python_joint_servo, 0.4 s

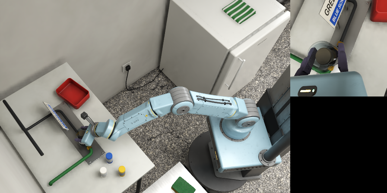R joints 0 56 11 65 115 -38 96, 847 -15 106, 70 -37 -61, -46 -89 0, 54. Torso joints 460. Base. Camera 707 643 1583, -10 -48 -87, -99 13 5
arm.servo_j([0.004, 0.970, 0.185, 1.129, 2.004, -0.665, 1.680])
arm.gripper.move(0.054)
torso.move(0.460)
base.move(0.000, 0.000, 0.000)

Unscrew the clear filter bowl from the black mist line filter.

arm.servo_j([0.231, 0.980, 0.462, 1.169, 1.938, -0.364, 1.123])
arm.gripper.move(0.045)
